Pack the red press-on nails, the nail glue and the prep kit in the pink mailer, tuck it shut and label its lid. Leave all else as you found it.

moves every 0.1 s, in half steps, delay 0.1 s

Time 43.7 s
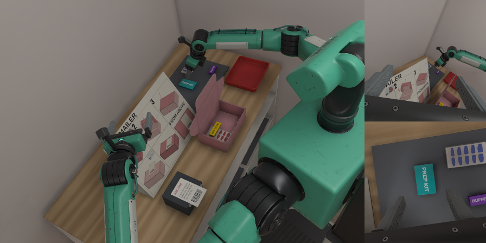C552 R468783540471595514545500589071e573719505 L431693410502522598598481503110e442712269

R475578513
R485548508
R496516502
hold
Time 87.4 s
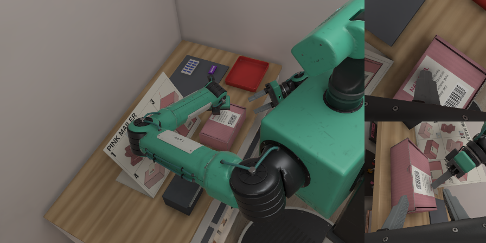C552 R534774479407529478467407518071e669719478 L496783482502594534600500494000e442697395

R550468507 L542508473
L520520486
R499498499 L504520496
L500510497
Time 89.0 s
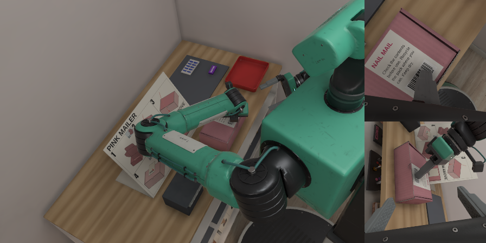C552 R546768481407528478468407518110e678710475 L513786473502594534600500494000e446701397

L493450496500502500522
R500496497 L474432493
L452430484500500500540
L432432480500498500540
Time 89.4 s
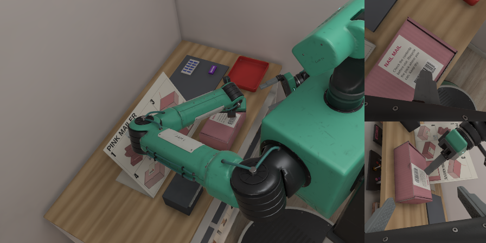C552 R545768481407528478468407518110e678710475 L509776472502594534600500493000e443697396

L422434479500500500540e449442455
L418434478500500500540
L421434478500500500540
L421434478500500500540
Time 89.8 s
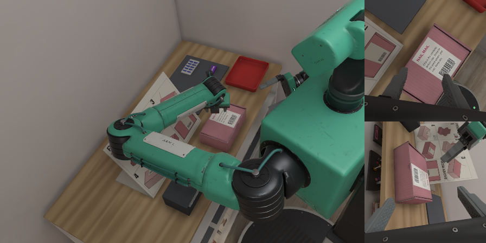C552 R545768481407528478468407518110e678710475 L493762468502594535600500494071e432685386

L425440479500500500530
L451462486
L483486493
hold
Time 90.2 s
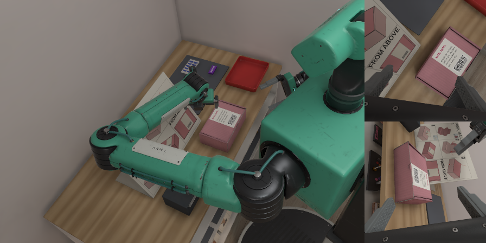C552 R545768481407529478468407518110e678710475 L480753464502594535600500494110e425677374

L501498499
hold
hold
L498498496
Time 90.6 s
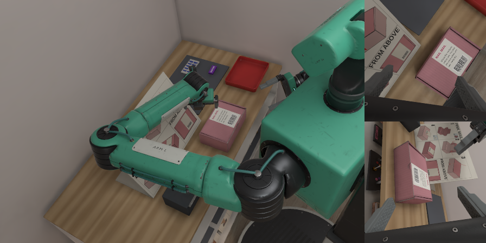C552 R545768481407528478468407518110e678710475 L481752465502594534600500494110e425677374

L496498496
hold
hold
hold
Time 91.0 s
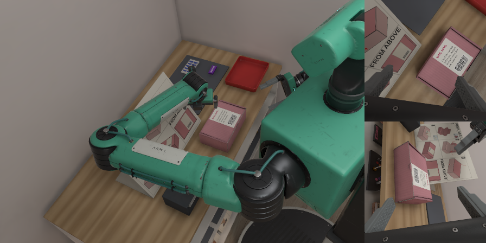C552 R545768481407528478468407518110e678710475 L480752464502594534600500494110e424677374

hold
hold
hold
hold
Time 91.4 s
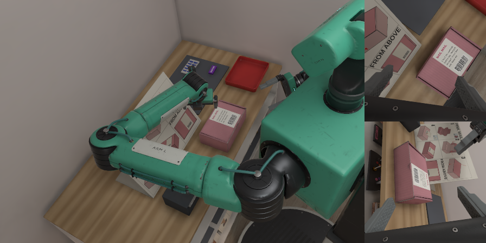C552 R545768481407528478468407518110e678710475 L480752464502594534600500494110e424677374

hold
hold
hold
hold
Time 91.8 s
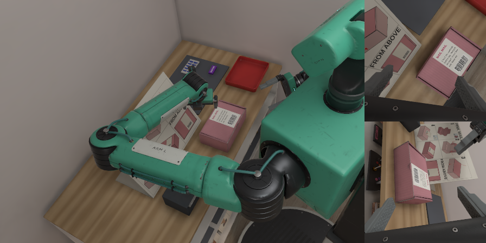C552 R545768481407528478468407518110e678710475 L480752464502594534600500494110e424677374

done
